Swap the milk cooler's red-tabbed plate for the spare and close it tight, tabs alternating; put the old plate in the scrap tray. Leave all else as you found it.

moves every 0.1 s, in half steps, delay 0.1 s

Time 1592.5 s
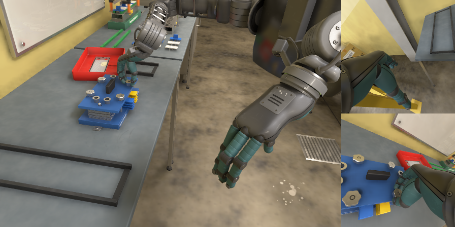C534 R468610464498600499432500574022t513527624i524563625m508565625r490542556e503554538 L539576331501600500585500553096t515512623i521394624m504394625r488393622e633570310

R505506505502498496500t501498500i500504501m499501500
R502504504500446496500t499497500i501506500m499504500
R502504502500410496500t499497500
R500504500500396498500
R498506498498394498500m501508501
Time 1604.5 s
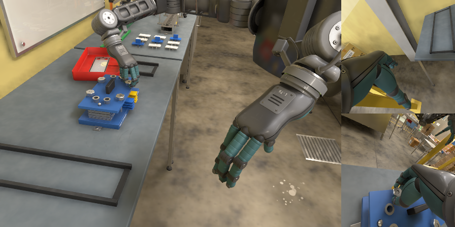C534 R469611465500600500571500429023t515528624i524566625m506566625r490540564e508553545 L539576331501600500585499552096t515512623i521394624m504394625r488393622e633569310

R500502502500584500500r500500497
R500502502502604500500t503527490i497485495m500487494
R500502502502606500500m500487495r500500497
R500500500500598500500r500501497
R500500500498586500500
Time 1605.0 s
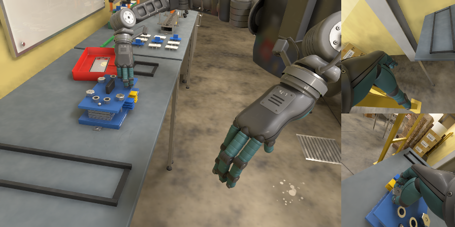C534 R469611465501600501501501400021t515529624i524566625m506565625r490540560e519551557 L539576331501600500585499552096t515512623i521394624m504394625r488393622e633569310

R500502500500578500500
R500502500502576500500r500501498
R500502500502576500500
R500502502500576500500
R500504502500580500500
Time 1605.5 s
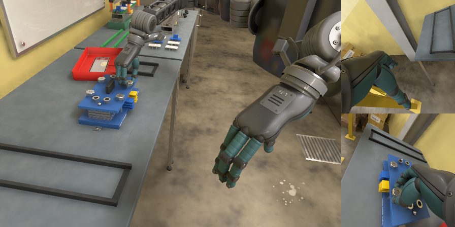C534 R469611465500600500435500424021t516529624i524566625m506565625r490542556e527549562 L539576331501600500585499553096t515512623i521394624m504394625r488393622e633569310

R500504502502582500500
R500502502502586500500
R500504502502598500500
R498504502504608498500e422516435
R498504502504614498500
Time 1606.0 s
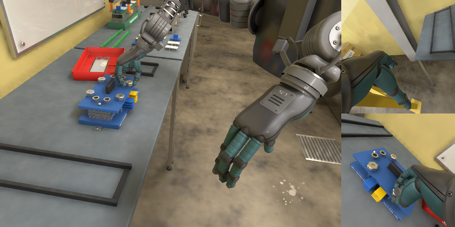C534 R469611465500600499400500495021t516529624i524566625m506565625r490542556e520551557 L539576331501600500585499553096t515512623i521394624m504394625r488393622e633569310

R498504504504614500500e421510411
R498504504504614500500
R501502506504606500500
R503504510504568498500i499489497r500501499
hold
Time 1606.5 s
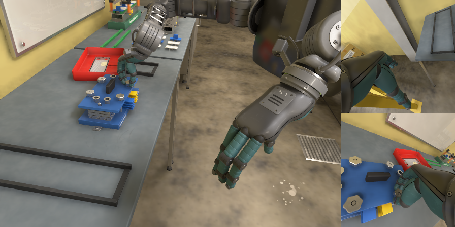C534 R468610464498600499438499578020t513529624i523561624m508566626r490542556e501555535 L538576331500600500585500553096t515512623i521394624m504394625r488393622e634569310

hold
hold
R505504507500502496500t498520494i499493498m500491496
R505506507500496496500t499506499i500498500m500497499
R505506507502460496500t500499500i500501500m500501500
